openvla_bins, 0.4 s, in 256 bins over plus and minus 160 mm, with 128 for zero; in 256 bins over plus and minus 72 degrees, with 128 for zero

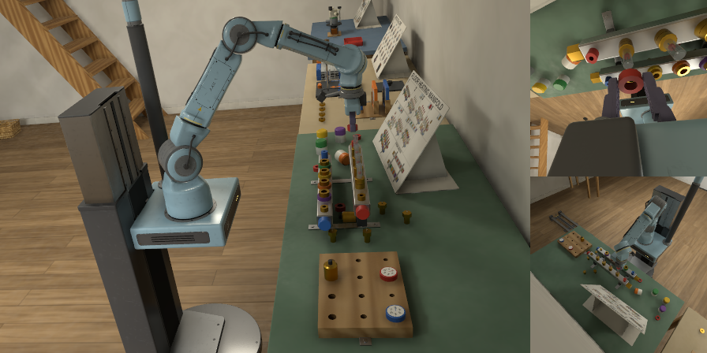R 268 -163 1532, 11 89 45, -11 46 -88, 30. Base. Camera 1591, -11 -89 -44

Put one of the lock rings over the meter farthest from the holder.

136 137 131 128 128 128 0 128 128 128
